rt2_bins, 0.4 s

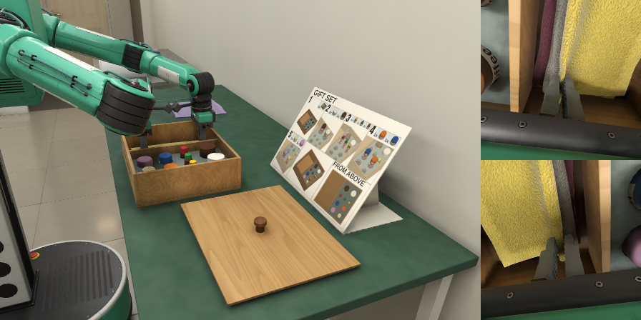R 397 -176 65, 0 0 -100, 1 -100 0, 10. L 596 -174 65, 0 1 -100, 1 100 1, 5. Base. Camera 279 -1300 544, 34 84 -42, 93 -37 1

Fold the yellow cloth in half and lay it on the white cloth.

0 129 128 128 128 128 128 185 128 129 128 128 128 128 185 128 128 128
